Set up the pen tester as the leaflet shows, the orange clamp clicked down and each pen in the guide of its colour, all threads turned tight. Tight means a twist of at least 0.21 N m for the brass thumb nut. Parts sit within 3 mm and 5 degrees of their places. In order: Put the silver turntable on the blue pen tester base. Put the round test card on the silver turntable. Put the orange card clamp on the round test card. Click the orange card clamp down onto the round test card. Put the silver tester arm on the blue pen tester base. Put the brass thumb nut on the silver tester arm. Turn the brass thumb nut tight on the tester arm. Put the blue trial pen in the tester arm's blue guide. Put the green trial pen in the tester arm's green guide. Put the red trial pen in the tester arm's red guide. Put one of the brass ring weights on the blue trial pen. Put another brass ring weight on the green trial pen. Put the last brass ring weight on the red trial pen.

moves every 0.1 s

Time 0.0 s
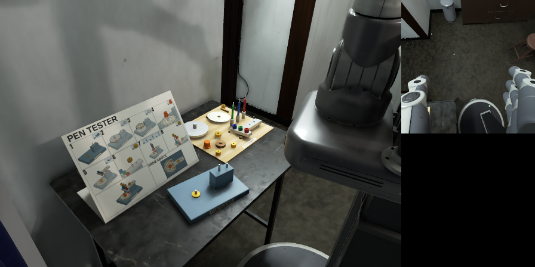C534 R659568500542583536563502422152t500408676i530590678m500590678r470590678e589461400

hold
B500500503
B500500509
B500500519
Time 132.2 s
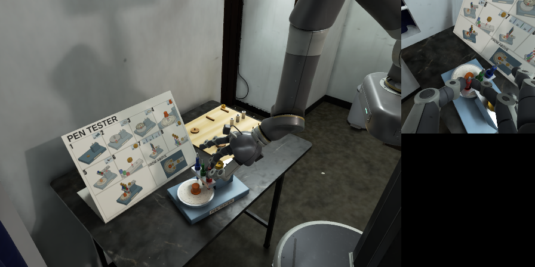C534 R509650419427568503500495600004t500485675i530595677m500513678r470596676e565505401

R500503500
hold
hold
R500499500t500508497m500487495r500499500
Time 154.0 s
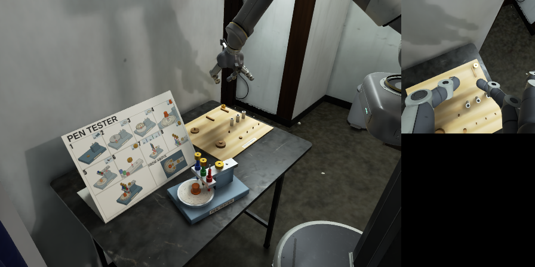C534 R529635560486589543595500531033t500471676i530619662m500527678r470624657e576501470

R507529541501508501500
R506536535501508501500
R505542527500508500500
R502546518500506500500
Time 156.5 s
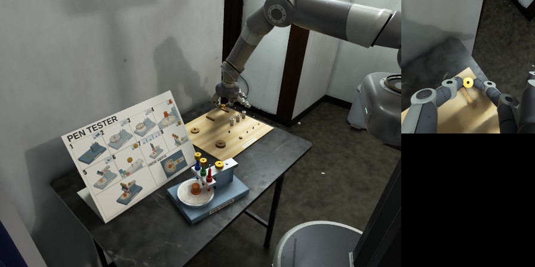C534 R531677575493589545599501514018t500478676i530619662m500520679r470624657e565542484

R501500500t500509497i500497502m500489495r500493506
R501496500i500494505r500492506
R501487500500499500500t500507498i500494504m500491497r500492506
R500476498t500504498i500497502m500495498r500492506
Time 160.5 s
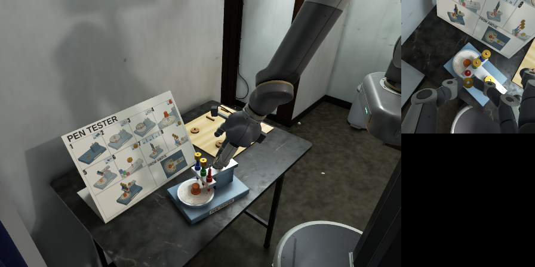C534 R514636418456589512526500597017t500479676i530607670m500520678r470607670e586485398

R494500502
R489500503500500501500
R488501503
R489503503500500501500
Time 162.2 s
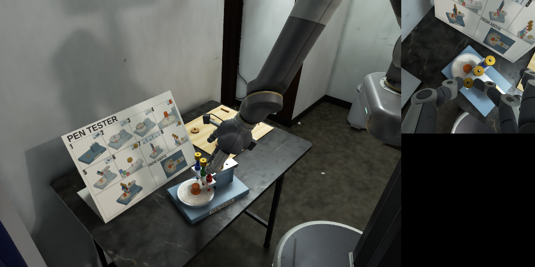C534 R508642419455588512525500597018t500479676i530607670m500520678r470607670e578491398

Rt500497500m500503500
Rt500495500m500504500
Rt500493500i500505497m500506500r500505497
Ri500511492m500504500r500511493
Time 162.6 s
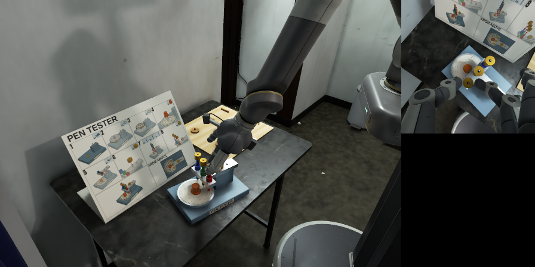C534 R508642419455588512525500597026t500475676i530608670m500524678r470608669e578491398

Ri500513490r500512492
R500498500i500511491m500501500r500511492
R500489500i500508494r500508494
R501478500t500497499i500505496m500504500r500506495
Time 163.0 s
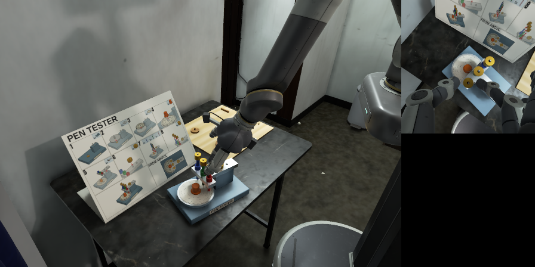C534 R508640419455588512525500597032t500471676i530622659m500526678r470621660e580490399

R504467499t500488499m500512500
R509461498t500487500m500513500
R516461496t500489500r500503498
R524464494m500505500
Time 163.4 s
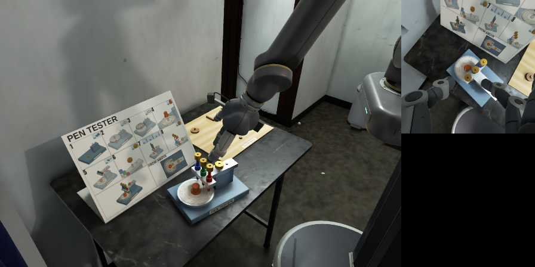C534 R512624418454588512525500597055t500460676i530624657m500538678r470622659e594478400

R527471493r500502498
R527477493
R525486494
R520498495
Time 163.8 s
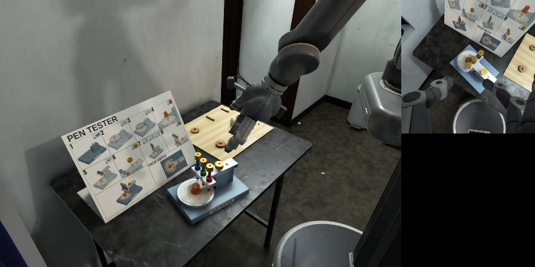C534 R524614415454588511525501597059t500457676i530624657m500540678r470625657e611471399

R513504497
hold
hold
R500500500
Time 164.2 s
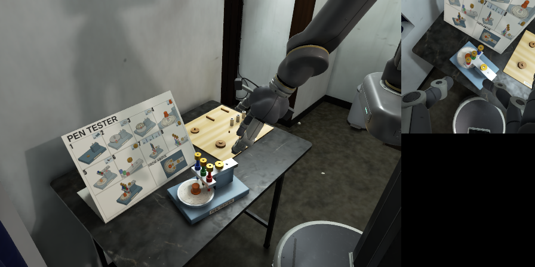C534 R528615414455588512526500597059t500457676i530624657m500540678r470625657e612471397

hold
hold
hold
hold
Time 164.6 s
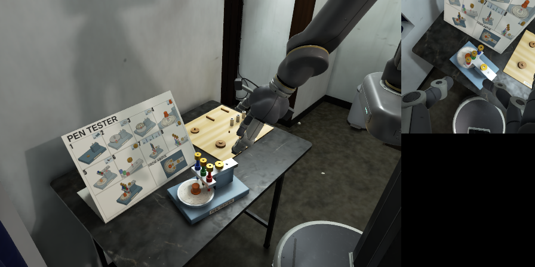C534 R528615414455588512525500597059t500457676i530624657m500540678r470625657e612471397

hold
hold
hold
hold
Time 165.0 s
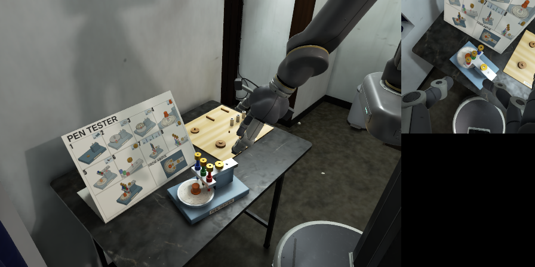C534 R528615414455588512525500597059t500457676i530624657m500540678r470625657e612471397

done
